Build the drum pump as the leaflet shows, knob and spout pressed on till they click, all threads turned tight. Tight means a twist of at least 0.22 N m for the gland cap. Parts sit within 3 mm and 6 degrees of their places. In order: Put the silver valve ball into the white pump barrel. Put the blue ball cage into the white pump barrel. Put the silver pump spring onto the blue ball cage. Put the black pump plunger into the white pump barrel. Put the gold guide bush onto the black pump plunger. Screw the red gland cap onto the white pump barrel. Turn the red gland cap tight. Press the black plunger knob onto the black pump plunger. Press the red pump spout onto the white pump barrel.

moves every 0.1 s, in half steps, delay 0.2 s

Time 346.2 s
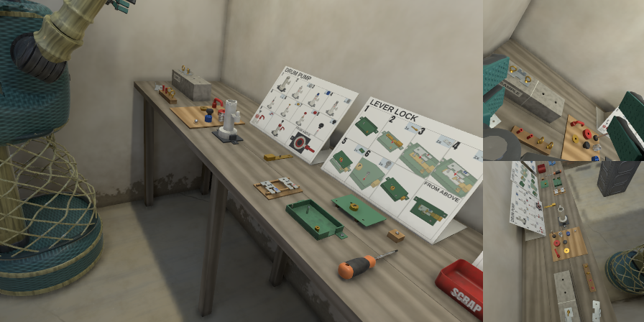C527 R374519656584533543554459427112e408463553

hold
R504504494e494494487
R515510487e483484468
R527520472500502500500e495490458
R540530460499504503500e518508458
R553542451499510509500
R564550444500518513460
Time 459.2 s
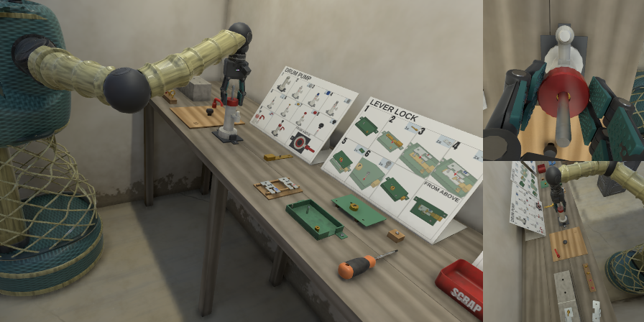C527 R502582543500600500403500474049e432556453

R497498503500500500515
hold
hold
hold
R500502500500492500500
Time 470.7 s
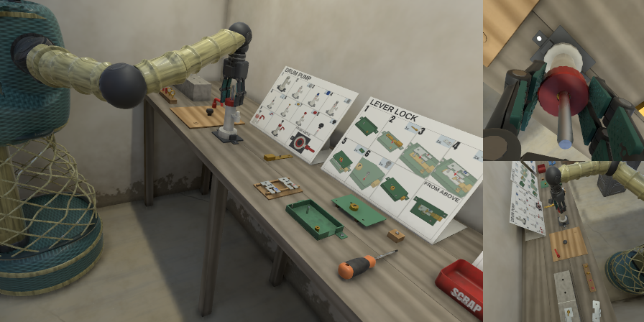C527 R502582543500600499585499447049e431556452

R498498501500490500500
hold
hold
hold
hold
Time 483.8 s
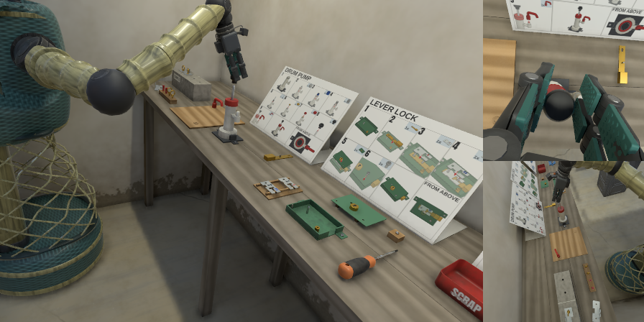C527 R504557544540591513531500405033e425559446

hold
hold
R497498503
hold
hold
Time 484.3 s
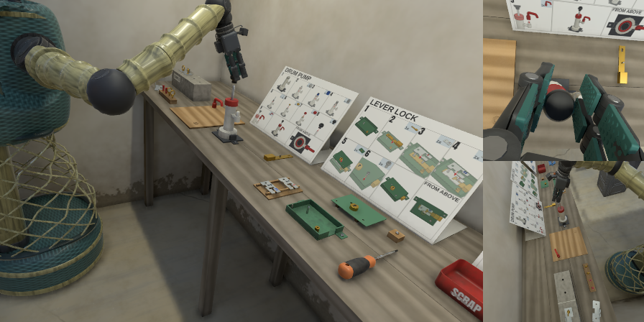C527 R504557544540591513531500405033e426558446

hold
hold
R499504498
R499508498
R498510501
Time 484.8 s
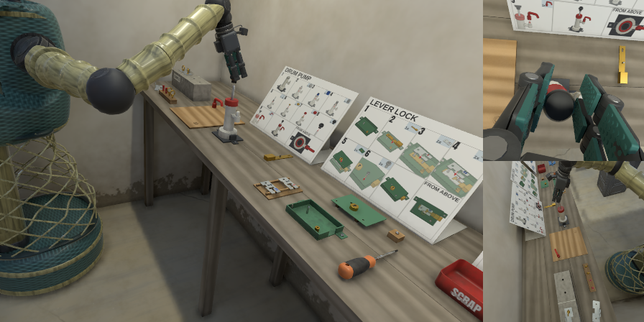C527 R504557544540591513531500405033e426559446

R497510503
R497508503
R497508503
R497510503
R498510501
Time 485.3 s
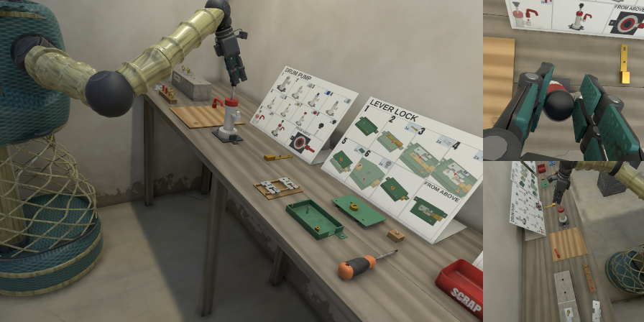C527 R504560544540591513531500405033e425560445

R498508501
R498508501
R498510501
R498514501
R500518500
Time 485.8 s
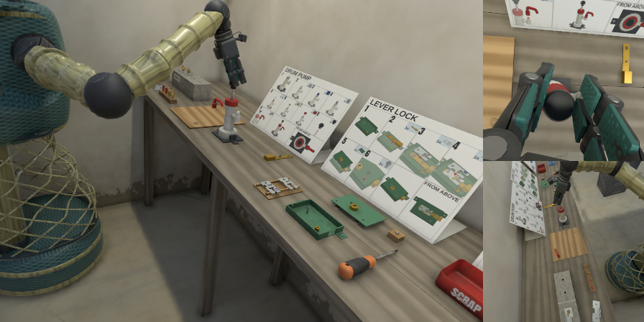C527 R504562544541590513531500405033e424561444

R502524499
R502528499
R502500499500500500500
R502500499501500502500
hold
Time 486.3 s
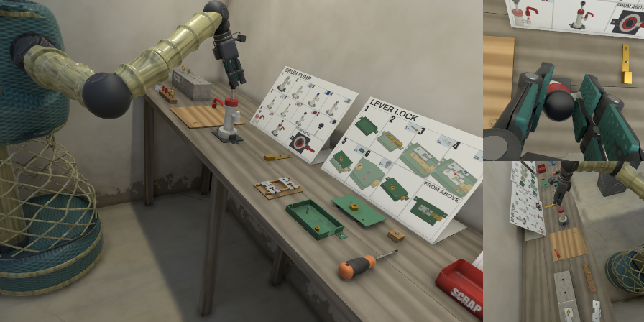C527 R504562544541590513532499405033e424561444

hold
hold
R499500503
R498500501498500501518
hold
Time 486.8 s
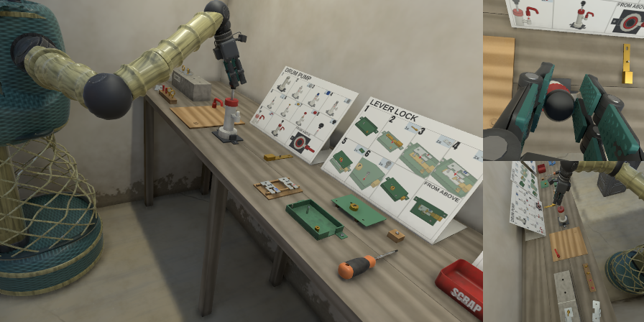C527 R504562544541590514532500405033e424561444

R500500500
hold
R499496503
R497482503
R497468503
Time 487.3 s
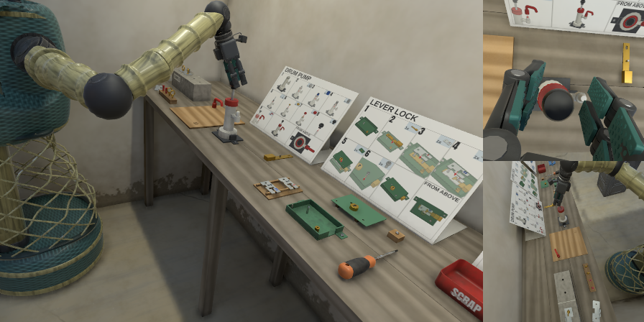C527 R504563544540591513531500405051e424561444

R495458510
R492456521500498500500
R486470542500488500500
R481490563500476500500
R477510583499454498500
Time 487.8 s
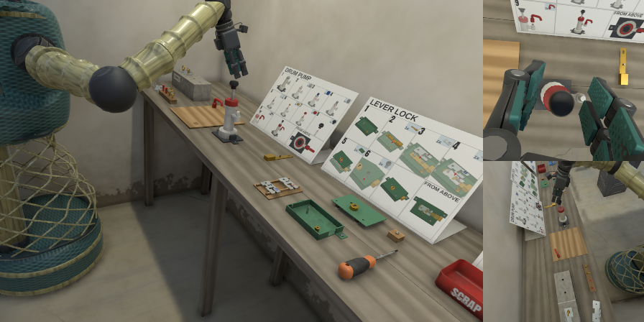C527 R503554547540591514533500406051e426557447

R474524595501436497500
R473534597502428499500
R474540595503424501483
R476546594503422501500
R477548592504424501500
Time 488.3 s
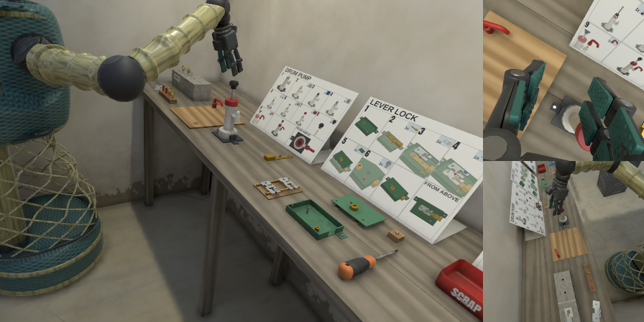C527 R496559571528590532576499435051e430551452

R473548593504424501500
R471550591504422499500
R471554591502422499500e539488563
R472556589503424501500e543488574
R473560586503424503500
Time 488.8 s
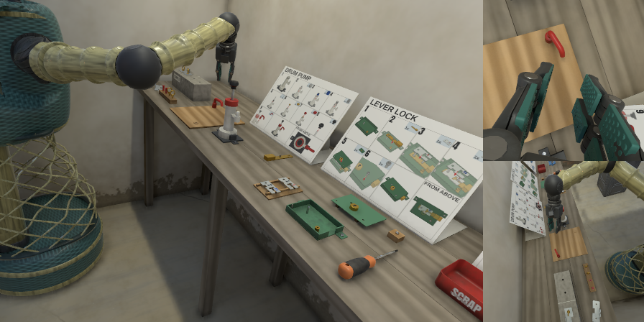C527 R490572596499590544600500503034e438545464

R475560580503426501500
R477560573503436501500
R481556563503450501500
R484548547502468499500
R490542533502486499500
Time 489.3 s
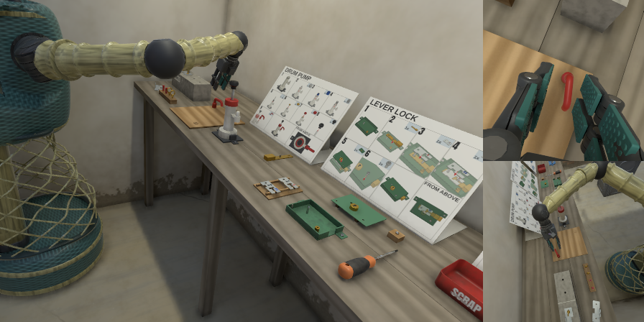C527 R483589618469589535577501564034e450542487

R493530517500496500500
R496520508
hold
hold
hold
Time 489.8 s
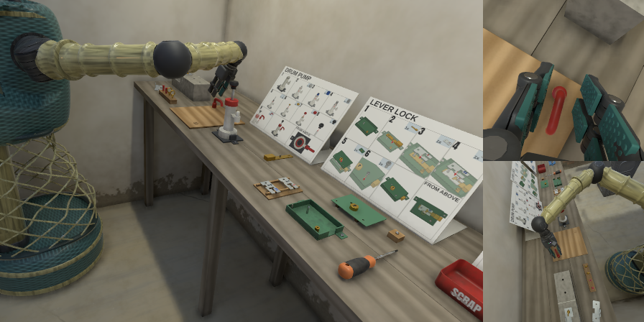C527 R481598624466588531569501572034e453543496

R498500501
hold
R500500500
R499500498
hold
hold
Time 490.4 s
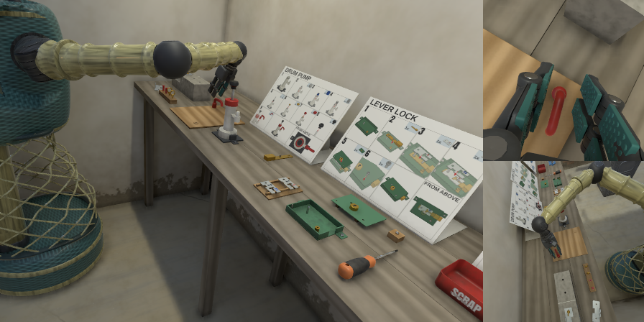C527 R481598624466588532569501572034e453543496

hold
R501500502
R503504503502500499500
R503508503
R500508500
R498508501
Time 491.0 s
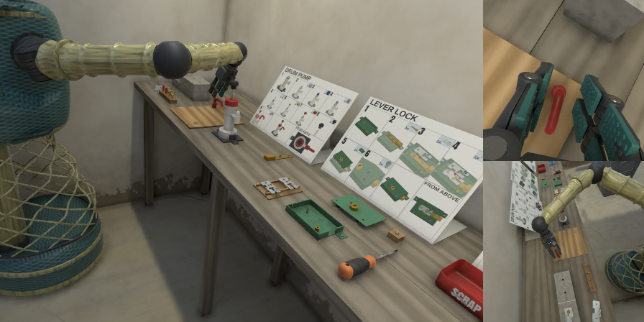C527 R482599624466588532569500572034e453544496

R498510501
R498510501
R498508501
R498508501
R498508501
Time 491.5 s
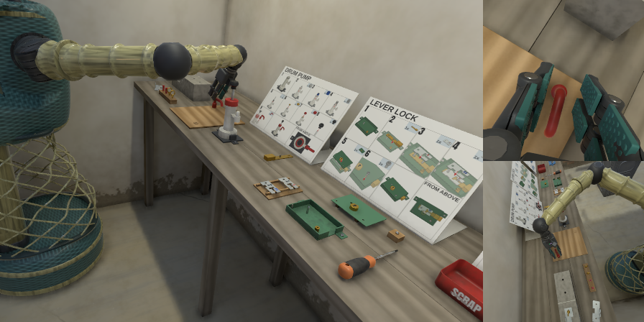C527 R482601624466588532569500572034e454545496

R500508500
R500508500
R499510503
R499510503
R498508501
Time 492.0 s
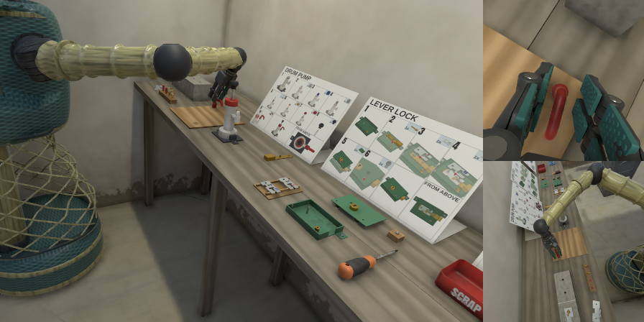C527 R482604624466588532569500572034e454545496

R500508500
R500506500
hold
hold
hold
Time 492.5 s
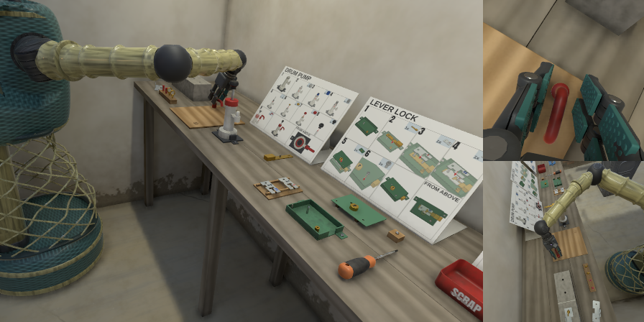C527 R482606624466588532569500572034e454546496

hold
R498500501
hold
hold
R498498501499500498466
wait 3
R498498501
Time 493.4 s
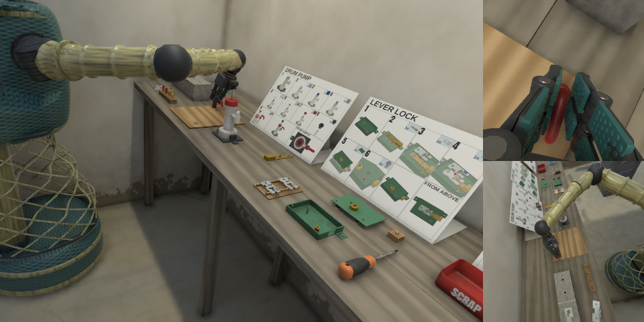C527 R482606624467589532569500572012e454546496

R498486501
R500472500
R501458497
R505450490
R519446469500502500500
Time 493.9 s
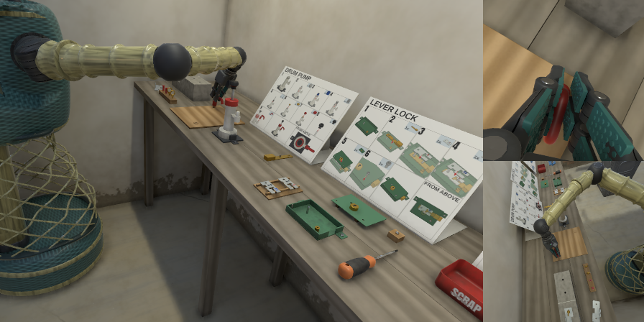C527 R482602624467589532569500572011e454545496

R533446447500504500500
R545450431500506500500
R551456423498506501500
R552460416497508499500
R550464414497508499500
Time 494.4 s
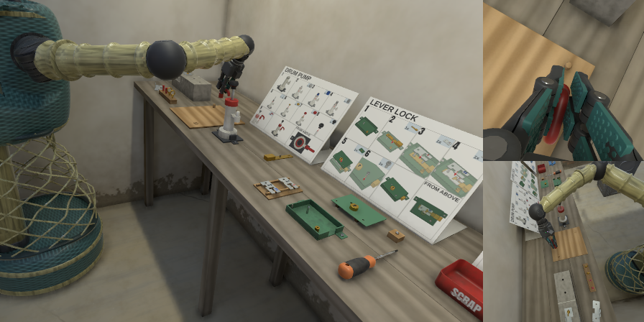C527 R491588611468589534572499570011e451543489

R549466412497508499500
R551470410497508499500
R548474409497508499500
R546476407497508499500
R543478406496508499500e483514466
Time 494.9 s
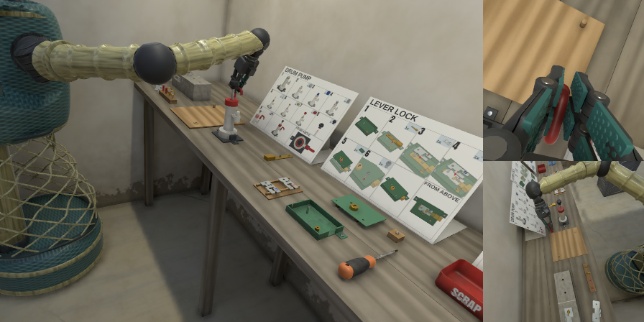C527 R505579587472589535577499564011e445544477

R541480405496508499500e483516468
R536482402497508499500
R529482400497508499500
R519486397497508497500
R509488398497508499500
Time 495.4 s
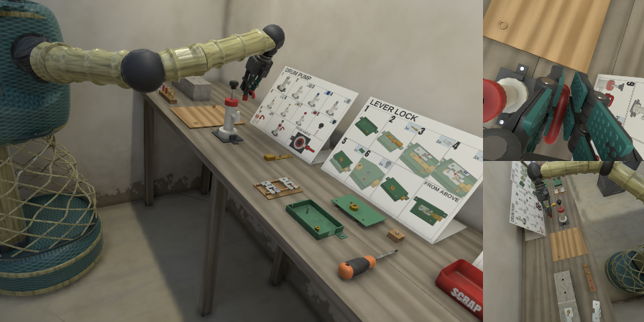C527 R516573560475590536582500557011e440548466

R489494409497506499500
R471500425497504499500
R461504450
R455502471498502501500
R461500490
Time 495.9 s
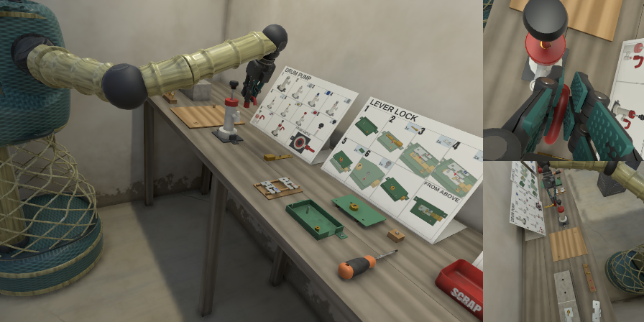C527 R516573534479590537585499552011e432555453

R469498502
R478496511498498501500
hold
hold
R494496506
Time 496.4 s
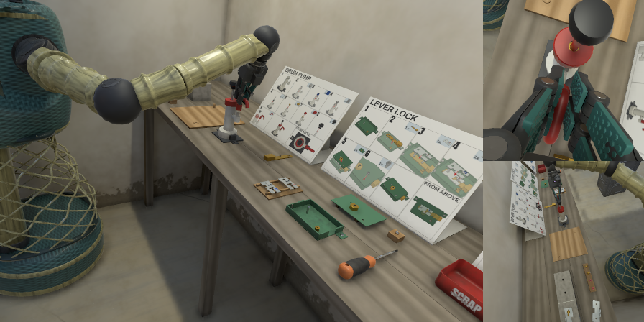C527 R510574530478591536586500552011e427560447

hold
hold
R501502504
R501502504
hold
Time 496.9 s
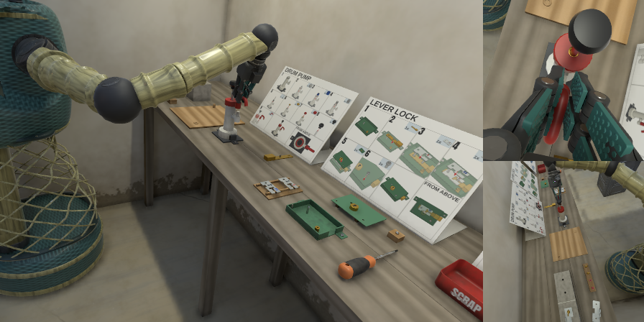C527 R509573531479591536585500552011e427559447

hold
hold
R502504499
R505506496
R505508496
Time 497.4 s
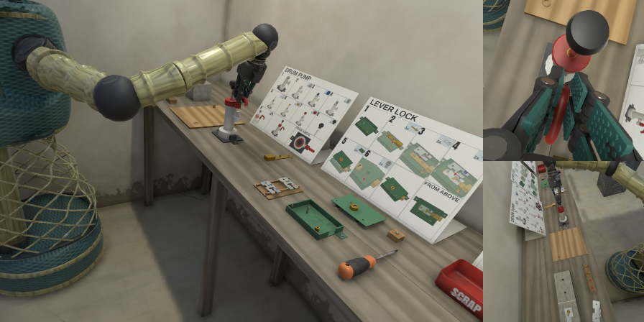C527 R509573531478591536585500552011e427559447

R503512497
R501512497
R500512500
R498512501
R498512501
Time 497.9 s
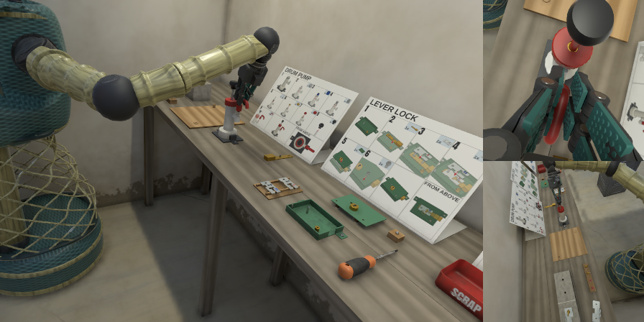C527 R510576530478591536585500552011e427560447

R498512501
R498512501
R500514500
R500514500
R500512500
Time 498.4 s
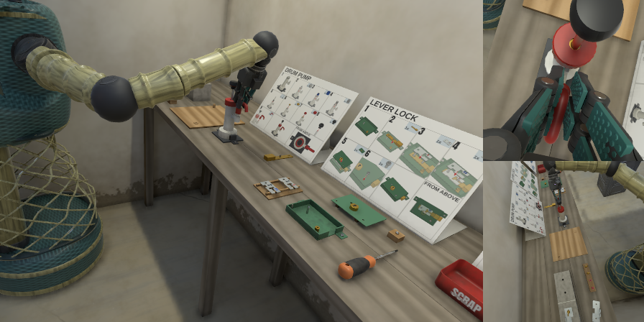C527 R510579530478591536585500552011e426561446

R500512500
R500512500
R500516500
R502518499500500500500
R502522499
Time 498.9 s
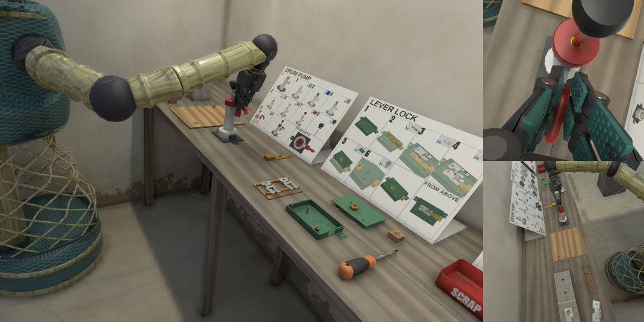C527 R510581531479591536585499552011e426561446

R501526497
R503530497
R503532497
R505506496501500502500
hold
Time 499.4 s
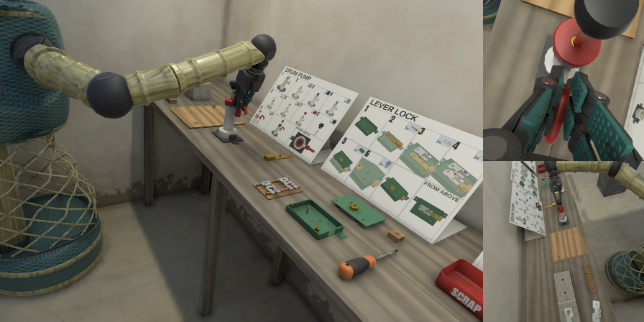C527 R509581531480591536585499552011e426562446

R504506499
hold
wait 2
R502500499
hold
hold
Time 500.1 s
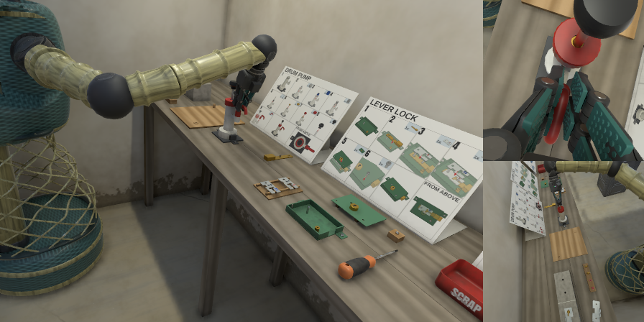C527 R509581531479591536585499552011e426562446

hold
R500500500
hold
hold
hold
R498498501
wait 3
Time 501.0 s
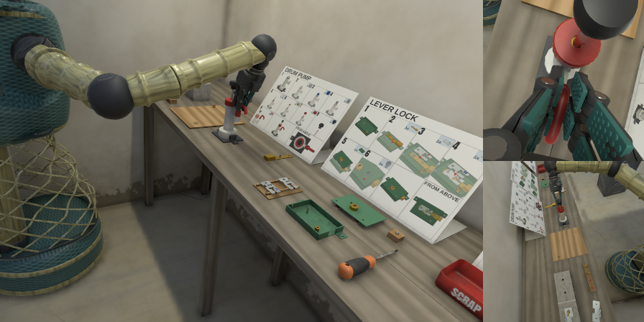C527 R509581531479591535585499552011e426562446

hold
R498498501500500500523
hold
hold
R499498503
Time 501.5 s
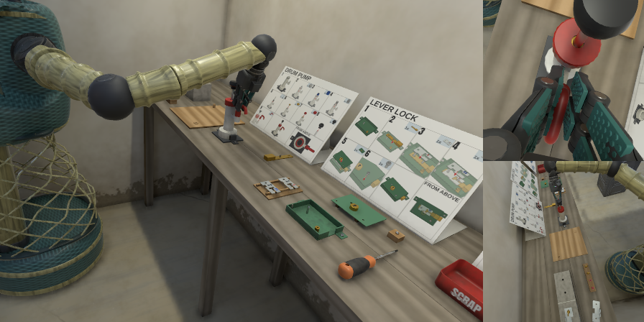C527 R509581531479591535585499552018e426562446

hold
hold
R494490506500500500500
R496480506
R498464501500500500540
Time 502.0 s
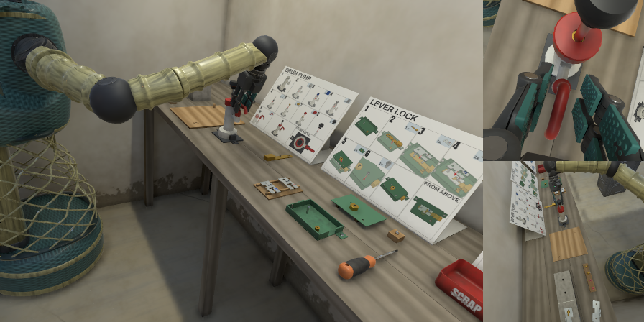C527 R510581530479591536586500552035e426562446

R501444496500500500540
R508434485500500500540
R514438472500500500540
R517448469500500500536
R517462469
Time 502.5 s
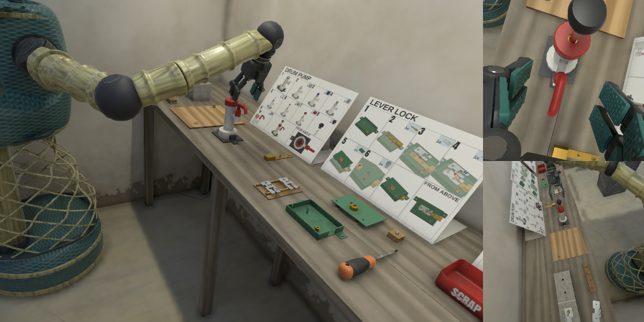C527 R513569526479591536586499552080e428558448

R515476474
R509488482
R506494492
hold
hold
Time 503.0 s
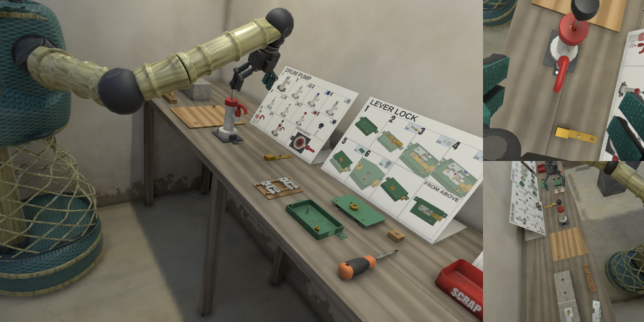C527 R517561519479591537586499552112e429555450

hold
hold
hold
hold
hold
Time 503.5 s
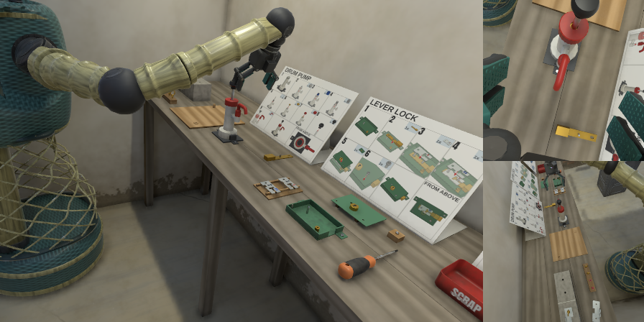C527 R517561518479591536586499552112e429554450

hold
hold
hold
hold
hold
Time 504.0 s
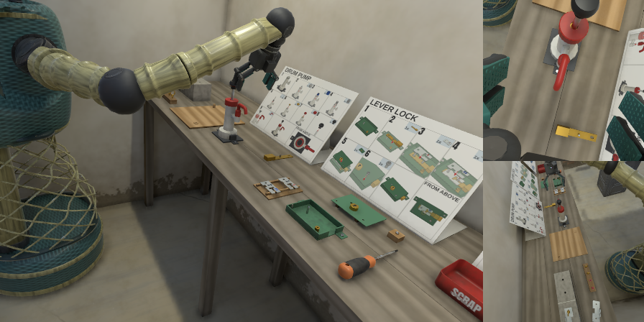C527 R517561518479591536586499552112e429554450

done
